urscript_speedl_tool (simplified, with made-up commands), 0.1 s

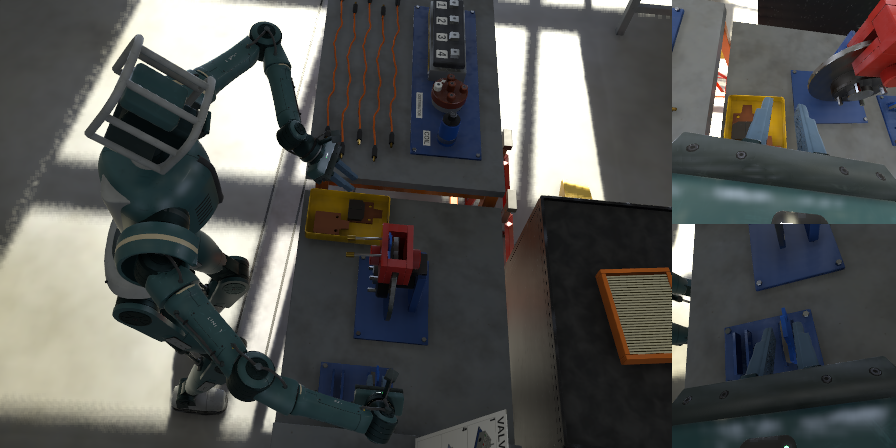R 181 1634 613, 6 68 73, 100 0 -8, 23. L 113 1501 1113, 75 62 -21, -28 0 -96, 28. Base. Camera 1742, 4 84 55, 100 -5 0

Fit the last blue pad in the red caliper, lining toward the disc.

right: speedl(in_tool([0.010, 0.006, 0.044, -0.03, -0.05, -0.03]), a=5)
right: rq_move(211)
left: speedl(in_tool([0.000, 0.000, 0.000, 0.00, 0.00, 0.00]), a=5)
left: rq_move(190)
set_base([0.000, 0.000, 0.00])
